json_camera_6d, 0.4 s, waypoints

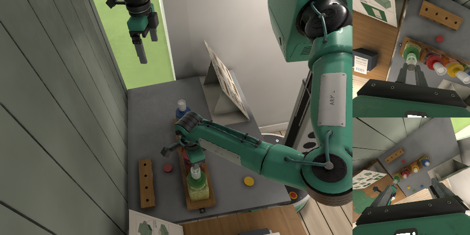R -87 -222 802, 12 65 75, 22 -76 61, 110. L 65 162 900, 12 65 75, -30 -70 65, 22. Base. Camera 1062, -13 -65 -75
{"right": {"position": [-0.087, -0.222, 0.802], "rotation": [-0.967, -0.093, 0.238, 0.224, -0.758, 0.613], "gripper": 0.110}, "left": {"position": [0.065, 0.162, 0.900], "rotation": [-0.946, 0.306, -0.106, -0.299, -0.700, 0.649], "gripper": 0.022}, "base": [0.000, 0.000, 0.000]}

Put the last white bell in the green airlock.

{"right": {"position": [-0.088, -0.222, 0.803], "rotation": [-0.967, -0.093, 0.239, 0.224, -0.758, 0.613], "gripper": 0.110}, "left": {"position": [0.069, 0.171, 0.915], "rotation": [-0.946, 0.308, -0.104, -0.300, -0.702, 0.646], "gripper": 0.016}, "base": [-0.001, 0.000, 0.001]}
